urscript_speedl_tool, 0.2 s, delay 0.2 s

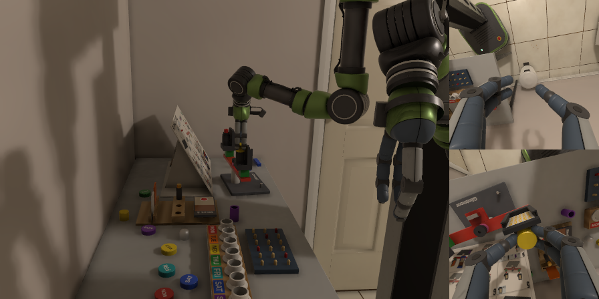R 64 376 1349, 0 100 -8, -4 -8 -100, 19, tips 0 -17 144, 12 19 146, -12 20 146. L 237 212 498, 0 100 1, -17 0 -98, 36, tips 0 27 146, 12 -26 147, -12 -26 147. Base. Camera 578, 1 28 96, 100 -2 0

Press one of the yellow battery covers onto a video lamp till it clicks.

speedl(in_tool([0.000, 0.000, 0.000, 0.00, 0.00, 0.00]), a=5) # right
rq_move(246) # right
set_thumb([0.000, 0.000, 0.000]) # right
set_index([0.000, 0.000, 0.000]) # right
set_middle([0.000, 0.000, 0.000]) # right
speedl(in_tool([0.001, 0.001, 0.000, 0.00, 0.00, 0.00]), a=5) # left
rq_move(182) # left
set_thumb([0.000, 0.000, 0.000]) # left
set_index([0.000, 0.000, 0.000]) # left
set_middle([0.000, 0.000, 0.000]) # left
set_base([0.000, 0.000, 0.00])
